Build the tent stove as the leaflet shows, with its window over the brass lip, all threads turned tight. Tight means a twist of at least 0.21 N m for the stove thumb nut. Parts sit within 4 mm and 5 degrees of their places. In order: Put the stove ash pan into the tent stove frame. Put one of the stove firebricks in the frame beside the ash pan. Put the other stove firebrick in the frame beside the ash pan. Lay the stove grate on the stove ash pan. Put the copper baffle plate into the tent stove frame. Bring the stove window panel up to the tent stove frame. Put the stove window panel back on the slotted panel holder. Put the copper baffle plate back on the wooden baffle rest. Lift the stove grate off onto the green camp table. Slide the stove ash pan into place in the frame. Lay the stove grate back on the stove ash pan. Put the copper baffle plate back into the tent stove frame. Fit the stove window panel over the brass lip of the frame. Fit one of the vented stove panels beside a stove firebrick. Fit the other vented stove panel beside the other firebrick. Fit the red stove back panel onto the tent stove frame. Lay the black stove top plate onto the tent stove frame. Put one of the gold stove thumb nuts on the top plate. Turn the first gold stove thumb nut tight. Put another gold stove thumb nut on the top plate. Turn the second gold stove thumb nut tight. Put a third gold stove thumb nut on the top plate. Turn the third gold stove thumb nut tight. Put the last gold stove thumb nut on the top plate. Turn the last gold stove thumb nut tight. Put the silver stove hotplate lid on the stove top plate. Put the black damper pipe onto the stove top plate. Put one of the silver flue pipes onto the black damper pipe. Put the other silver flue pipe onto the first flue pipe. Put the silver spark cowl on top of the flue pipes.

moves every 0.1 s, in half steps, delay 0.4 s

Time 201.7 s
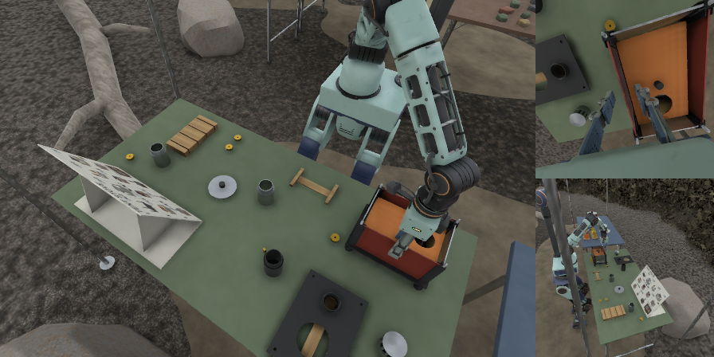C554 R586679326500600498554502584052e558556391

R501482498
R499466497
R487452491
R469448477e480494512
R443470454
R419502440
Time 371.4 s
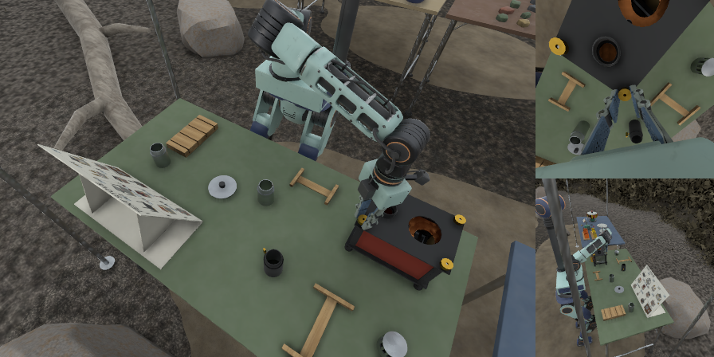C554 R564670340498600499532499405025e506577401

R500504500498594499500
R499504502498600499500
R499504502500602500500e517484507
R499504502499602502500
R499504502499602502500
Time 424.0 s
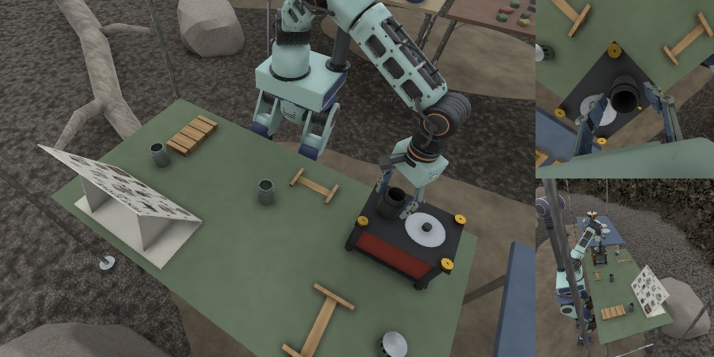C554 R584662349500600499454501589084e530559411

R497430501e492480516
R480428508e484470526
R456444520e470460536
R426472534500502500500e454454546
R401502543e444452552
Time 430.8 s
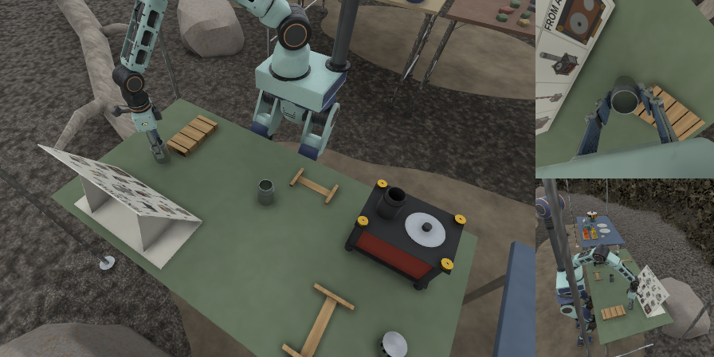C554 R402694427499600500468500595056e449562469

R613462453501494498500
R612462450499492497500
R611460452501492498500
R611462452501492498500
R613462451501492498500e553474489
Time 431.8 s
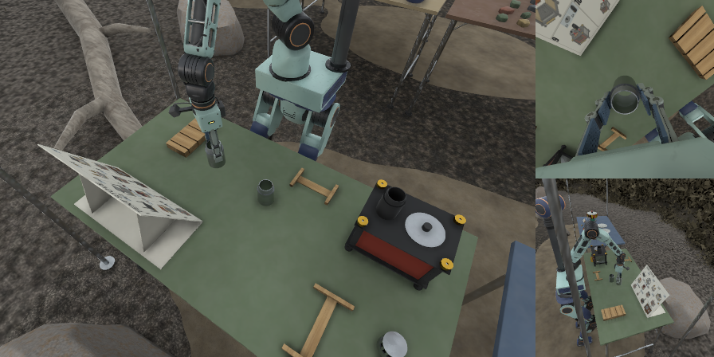C554 R461671402499600500457499590056e482537458

R612462450499492497500e529496483
R611462452501490498500e524500481
R611462452501490498500e525502474
R612460450500492500500e523504469
R612460450498492499500
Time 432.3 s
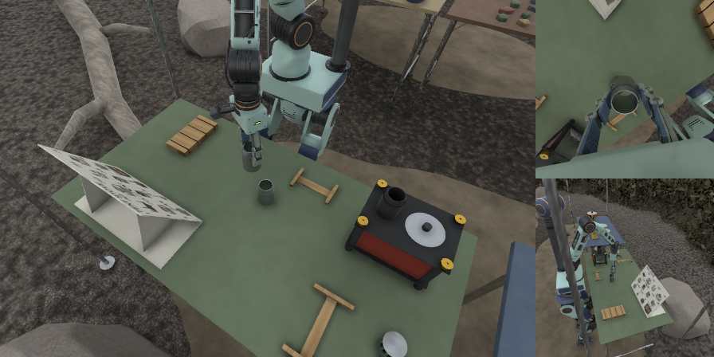C554 R491660389499600500450499586056e496533455

R612462450499492497500
R609462451499492497500
R612462450500492500500
R612460450500492500500
R612462450498492499500e529528443
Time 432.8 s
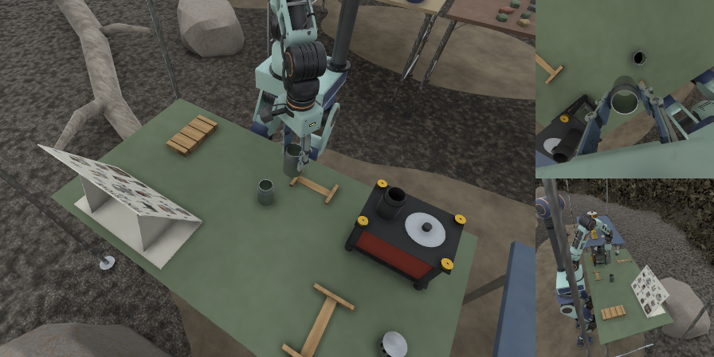C554 R522650376499600500443499582056e503533447

R609462451499492497500
R609462451499494497500
R609462451498494499500
R599472457
R582488464498496499500
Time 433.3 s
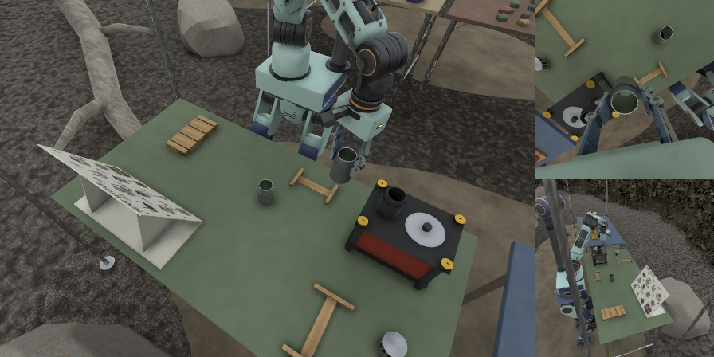C554 R553639362499600501437499578056e511539433

R557504473
R530518486
R509520496
R500512500
hold
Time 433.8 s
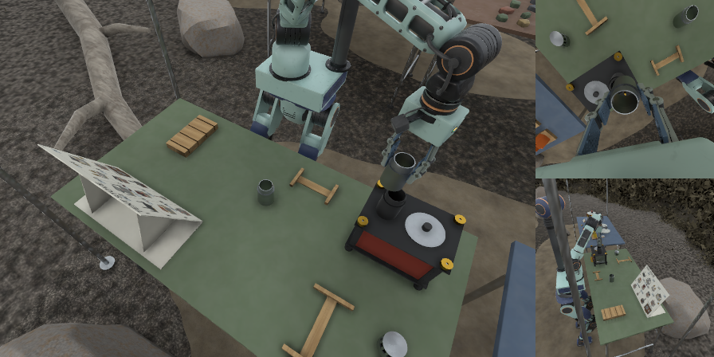C554 R580631351499600501433499574056e526550418

hold
R500498500
hold
hold
hold
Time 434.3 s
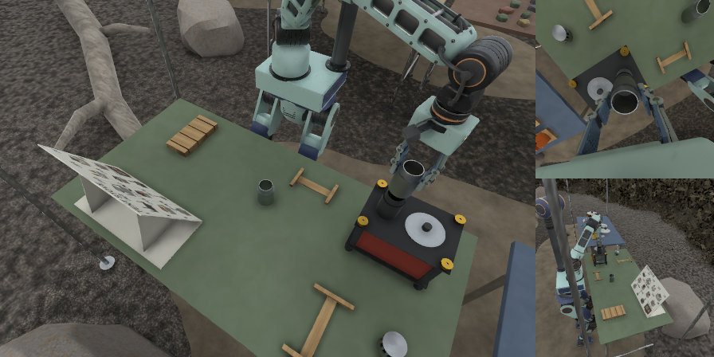C554 R584635349500600500433500574056e528553416

R497508501
R497516501497500501500e492502498
R498518499
R500518500
R500520500
R498520499
R498520499
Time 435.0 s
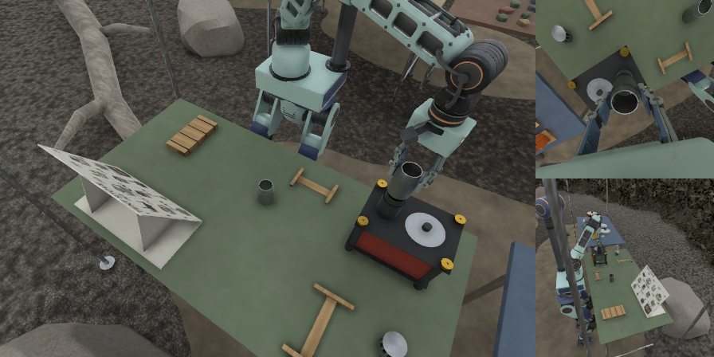C554 R583637349499600499433500574056e528553416

R499520502
R499518502
R500516500
R500510500
hold
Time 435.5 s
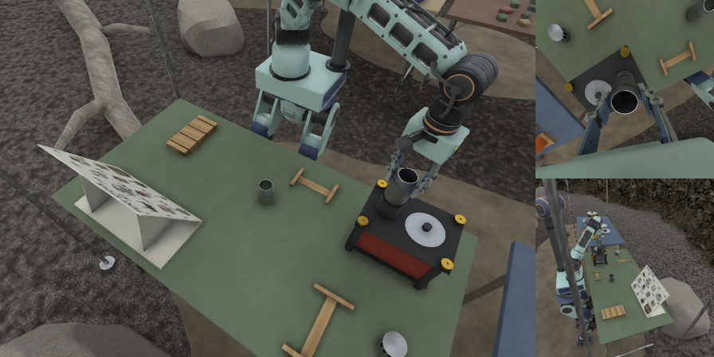C554 R583643349500600499433501574056e527554415

hold
R500502500500500500528
hold
hold
hold
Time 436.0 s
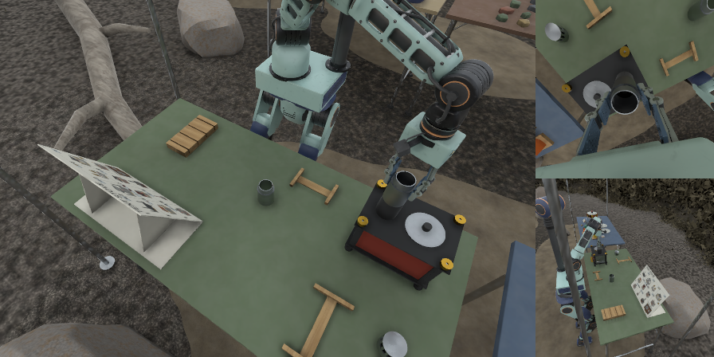C554 R583645349500600499433501574056e527555414

hold
hold
R500490500
R500476500
R500456500
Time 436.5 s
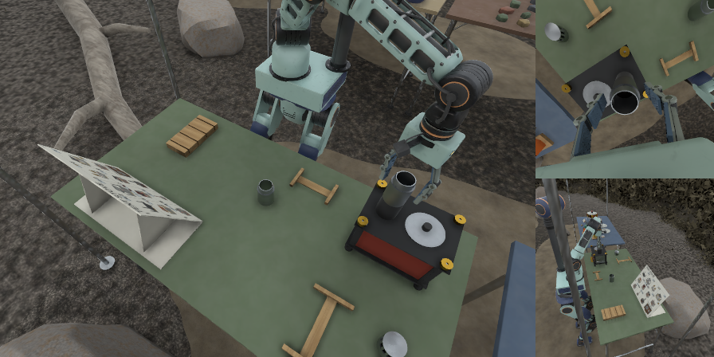C554 R583645349500600499433501574084e527555414

R500436500
R489428503
R470436514500498500500
R440458525e457462539
R414492539e440458550
R397524546502498501500
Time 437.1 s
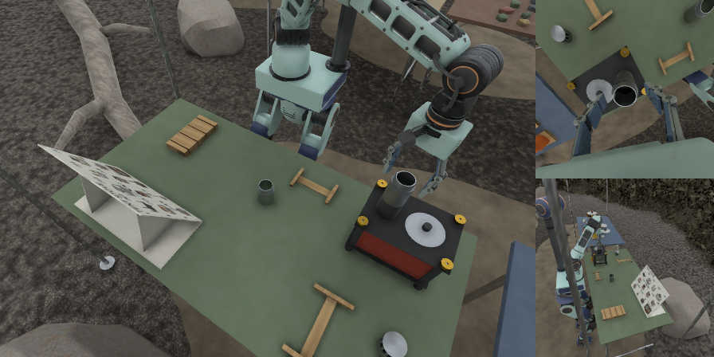C554 R583636349500600499433501574084e528552416

R397542546502496501500
R400554545502496501500
R405564543503496499500
R409572541
R412574540500496500500e463494524
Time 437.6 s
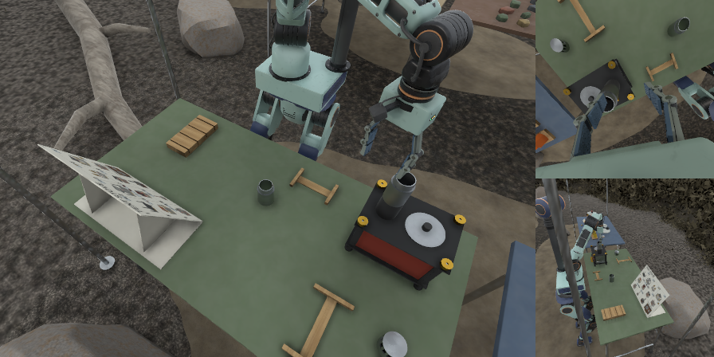C554 R565630356500600498432501573084e516542428

R412572540e463496519
R411572542502496501500e464500513
R412572540502496501500e464506508
R412574540502496501500
R412572540500496500500
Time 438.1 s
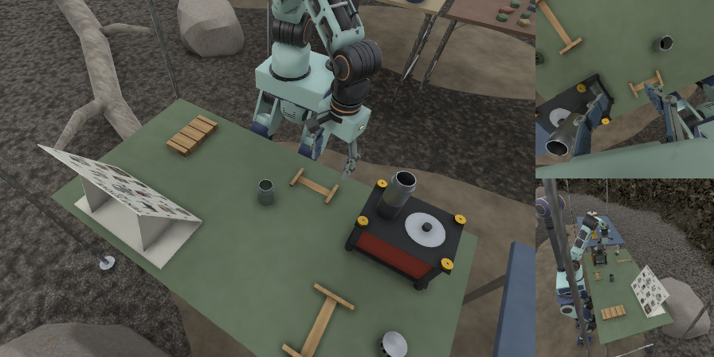C554 R539648368500600499429501570084e505537439

R414570539
R423562535499498502500
R436552528
R453540521
R466528514
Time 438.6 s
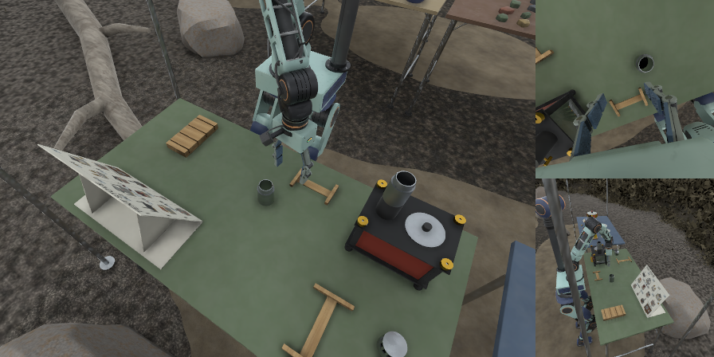C554 R515668378500600500426500568084e495539441

R482514509502498501500
R493506505
hold
hold
R500498500
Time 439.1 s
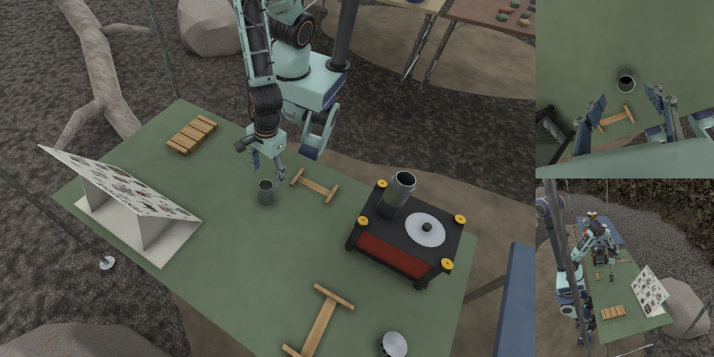C554 R499681385500600499426500567084e488542440

hold
hold
hold
R500516496498502499500
R502534492e488520476
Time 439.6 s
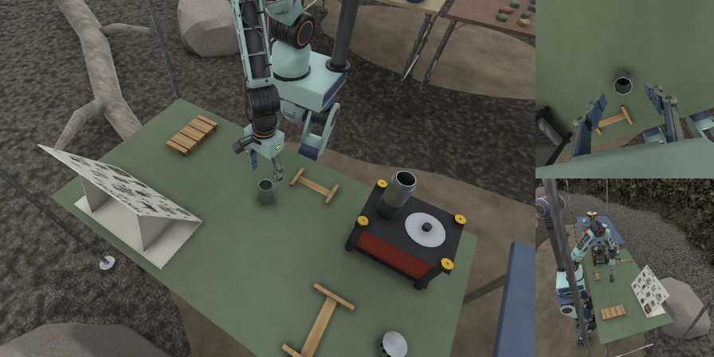C554 R498681386500600500425500566084e487543439

R501548494e489528465
R501554498e493530461
R500558500e497532458
R500556500e501532460
R500546500e501526467
R500534500e504520475
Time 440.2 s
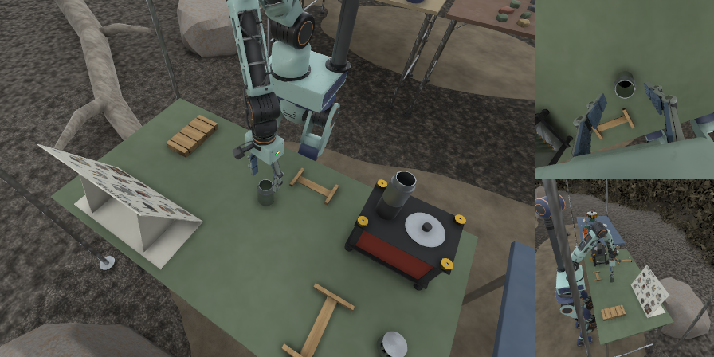C554 R498688385500600500426500567084e485546435

R500518500e505510487
Re502502496
hold
hold
R500500500500500500461
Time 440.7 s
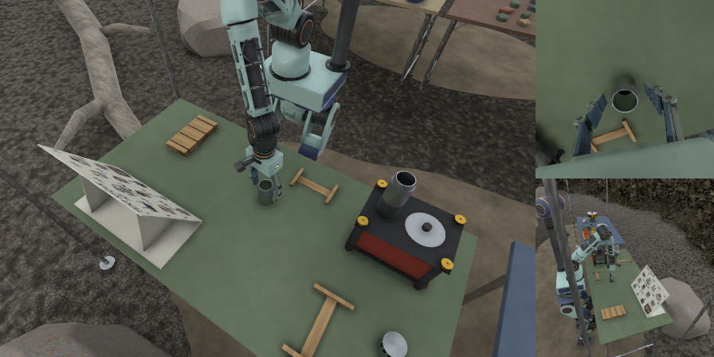C554 R498701385500600500425500567084e485554425

hold
hold
hold
hold
hold
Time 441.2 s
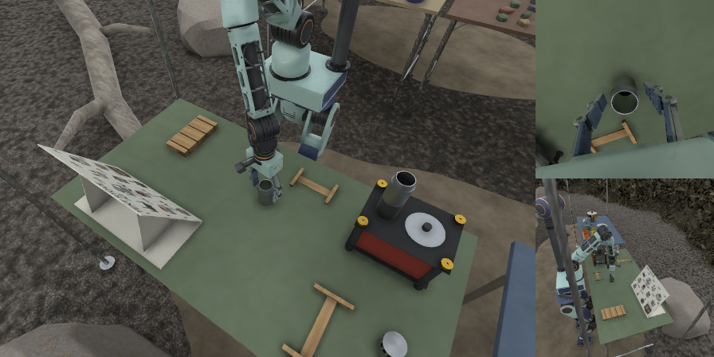C554 R499702385500600500425500567082e485555425

R500496500
R501482498
R504464497
R514444494
R529428488
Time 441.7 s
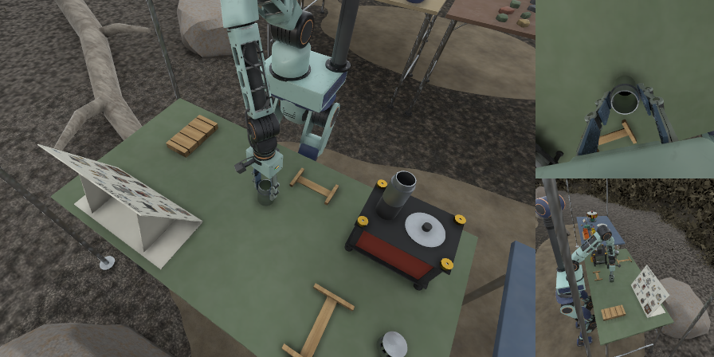C554 R499702385500600500425500567056e485555425

R551416479502498501500
R570412469500496500500
R580410463500494500500e535472523
R579414465e532478517
R582412464501496498500e534480513
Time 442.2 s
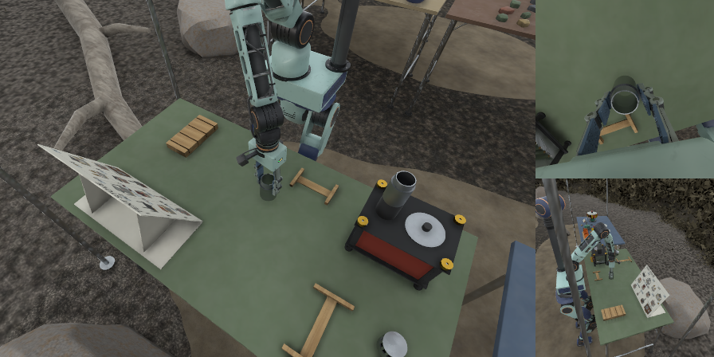C554 R502690383500600499426500567056e487548431

R584410465501494498500e534484509
R581412465500494500500e532488503
R580410463500494500500
R580412463500494500500
R583412462
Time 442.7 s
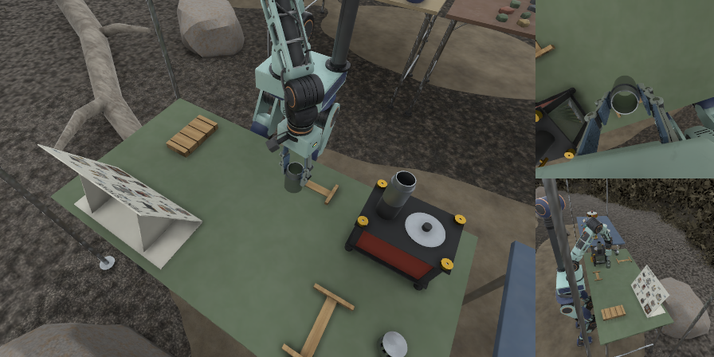C554 R523666374500600499423500564056e498540437

R582412464500496500500
R584410465500494500500
R585410463498494499500
R583416462498494499500e535524459
R587426459
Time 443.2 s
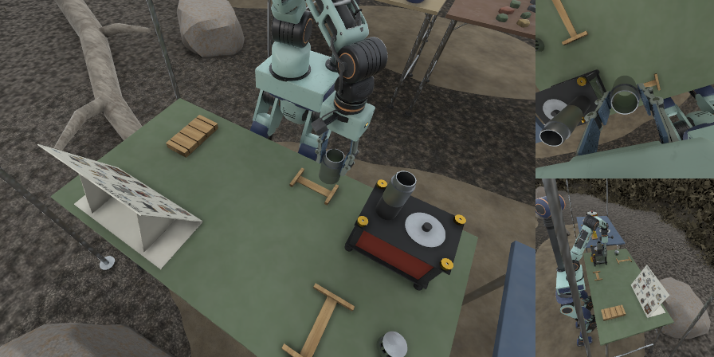C554 R545641365499600500420500560056e507538436

R587440459501496498500
R582468464
R566496469498498499500
R542516479
R519524490
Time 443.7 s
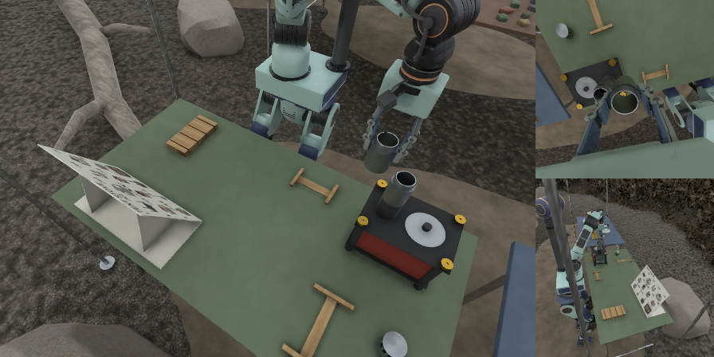C554 R568618355499600500417500556056e517543427

R502518496
hold
hold
hold
hold
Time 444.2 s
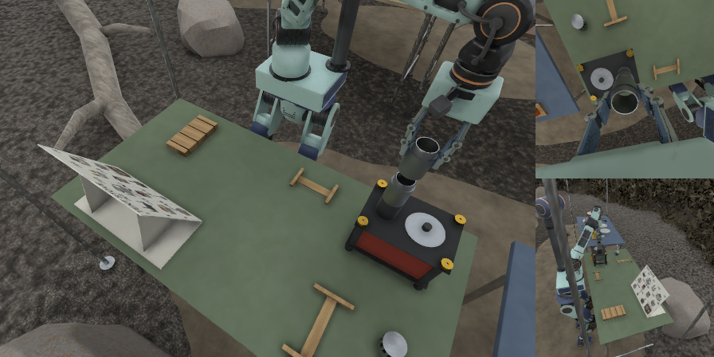C554 R583617349500600500416500555056e529551418

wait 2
R501510503
R500520504
R499522502
R498520499
R498520499
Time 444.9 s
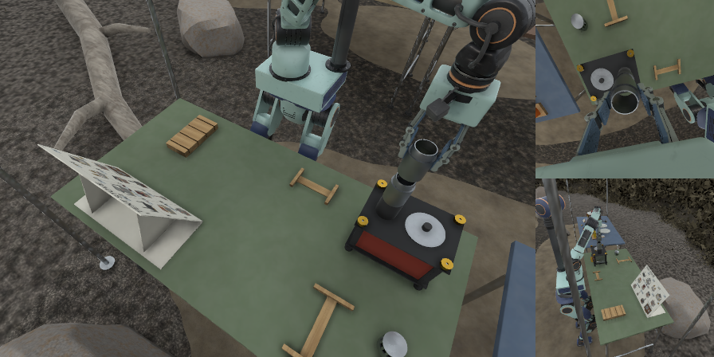C554 R583618349500600499416501555056e528551418

R499520502
R499520502
R500520500
R500518500
R500516500
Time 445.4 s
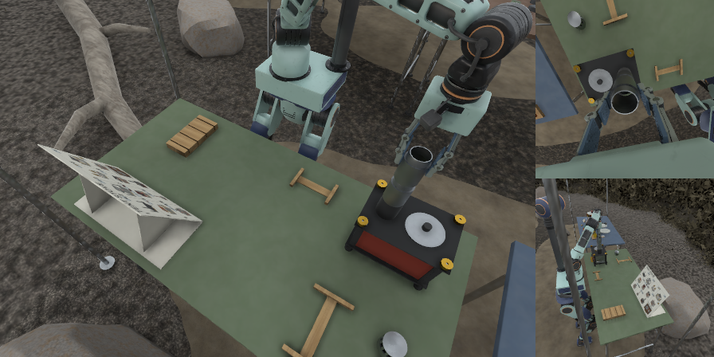C554 R583624349500600500416500555056e527552417

R500510500
hold
hold
R500502500500500500528
hold
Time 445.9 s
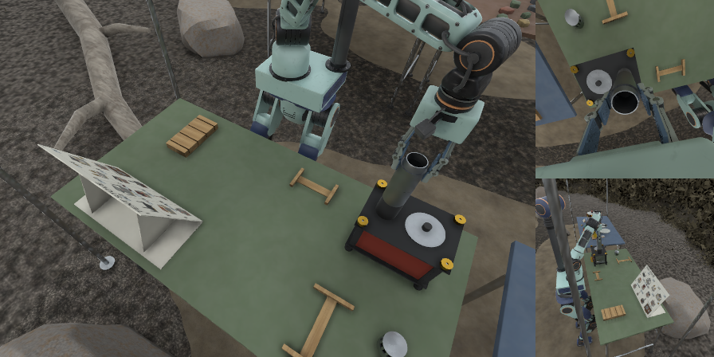C554 R583629349500600499416500555056e527552417

R500502500
hold
hold
hold
R500494500
R500482500
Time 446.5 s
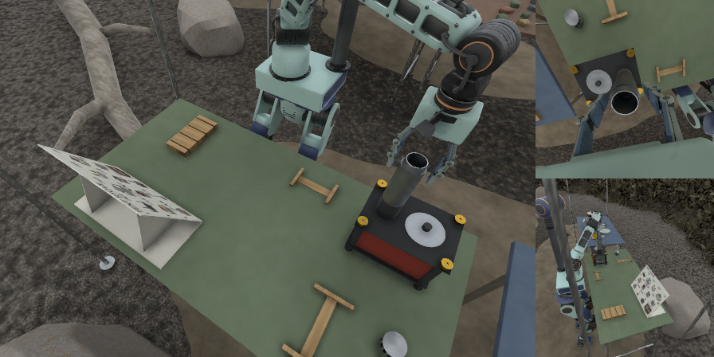C554 R583629349500600499416500555084e527552417

R500466500e499496502
R500452500e501496503
R500444500e506496505
R502446501e510496507
R502454501e509498505
R500468500
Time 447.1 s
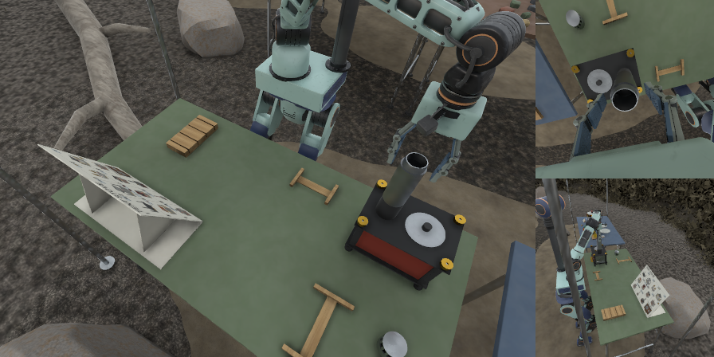C554 R583625349500600499416501555084e527552417

R498482499
R500492500
hold
hold
hold
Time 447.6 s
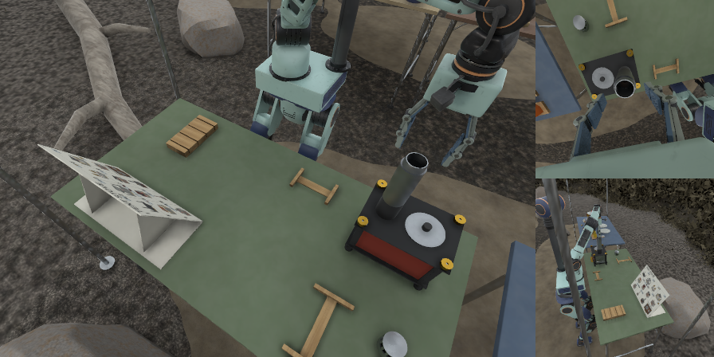C554 R583612349500600499416501555084e529551418

B500501500
B500504500
B500510500
B501516500
B501522500
B501526500
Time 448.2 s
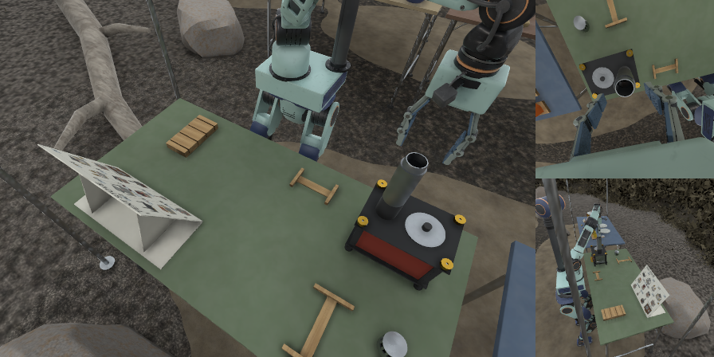C554 R583611349500600499416501555084e529551418

B500530500
B500533500
B501534501
B501536501
B501536500
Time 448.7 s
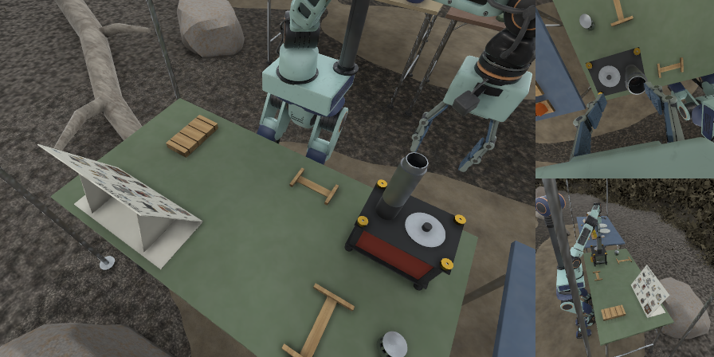C554 R591611344500600499416501555084e537551413

B501536500
B501535500
B501533500
B500530500
B500526500
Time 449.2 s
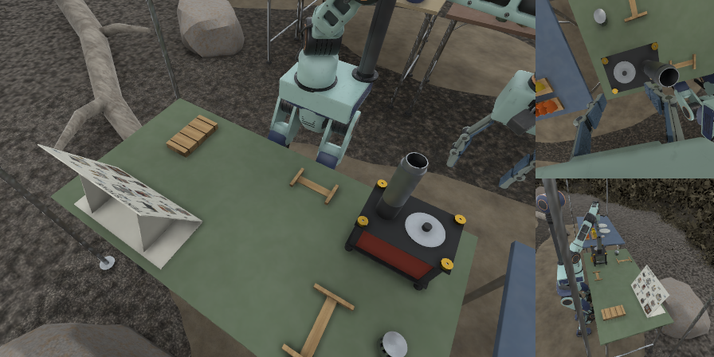C554 R606611334500600499416501555084e552551403

B500521500
B501516500
B501511500
B500506500
hold
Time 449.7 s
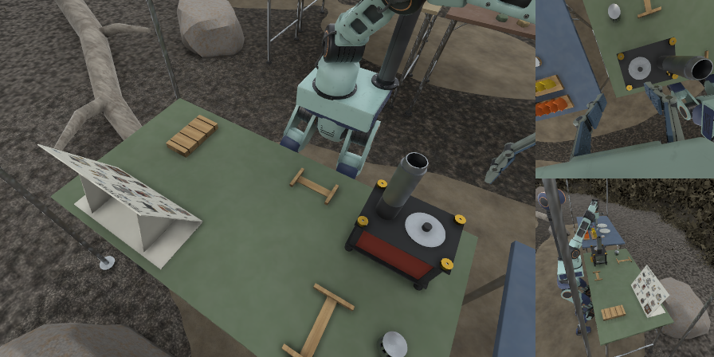C554 R621611324500600500416500555084e567551393

hold
hold
hold
hold
R494514495500498500500
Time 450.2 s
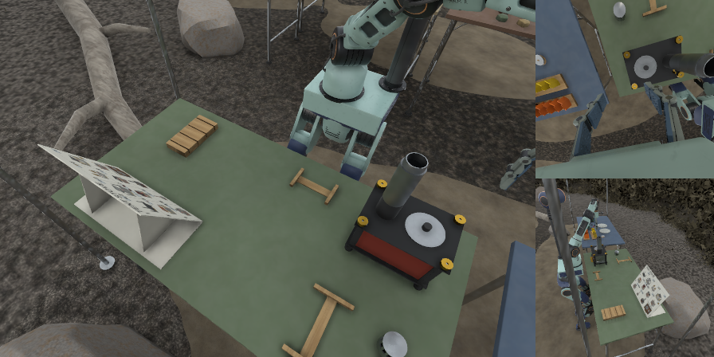C554 R625611321500600500416500555084e571551390

R487528486500496500500
R474544475498494499500
R466556466498490499500
R456568455497486501500
R448582444496482500500
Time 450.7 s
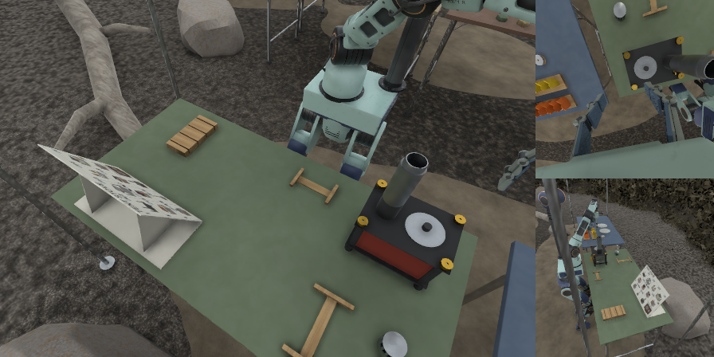C554 R624613320500600499416501554084e571551390

R445586442496480500500
R440588442496476500500
R443588441495474502500e468548465
R441588440493474501500
R444588439493474501500
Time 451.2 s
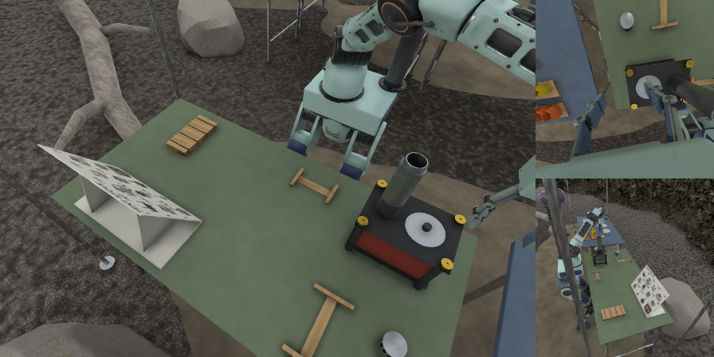C554 R613631309500600497410501543084e565556385

R444588439493474501500
R444590439495476502500
R443586441495478502500
R445586442495478502500
R447580445493480501500
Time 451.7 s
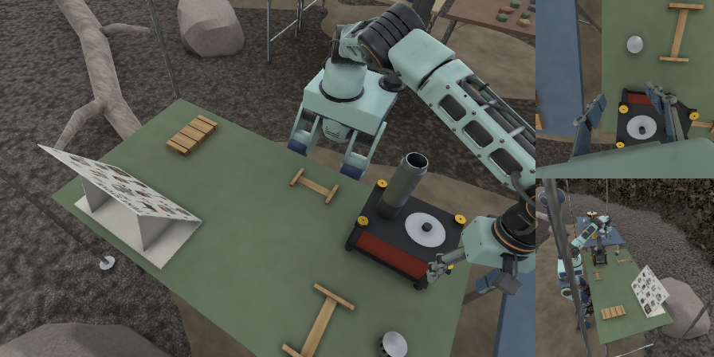C554 R598655292500600493402502519084e558570375

R455570452495486502500
R464556461495490502500
R476540472496492503500
R482524482
R493512492
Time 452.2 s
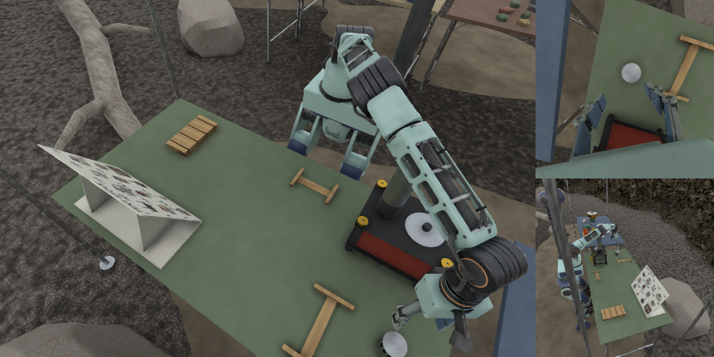C554 R583678277501599490400501499084e555589367

R499504497
hold
hold
hold
R499512497498498499500
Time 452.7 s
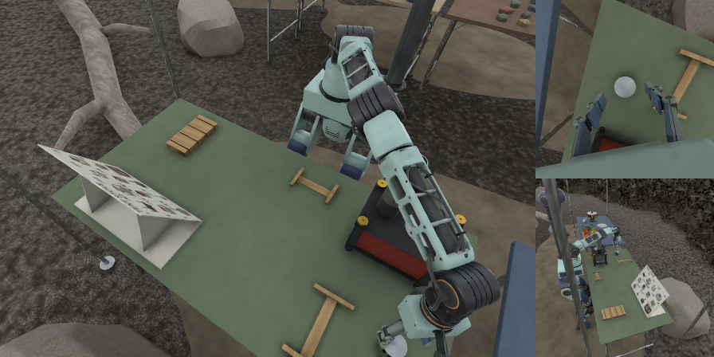C554 R578686272500599489400500495084e558601364

R499528497
R500544500
R502552501
R502558501
R500556500
R498544499
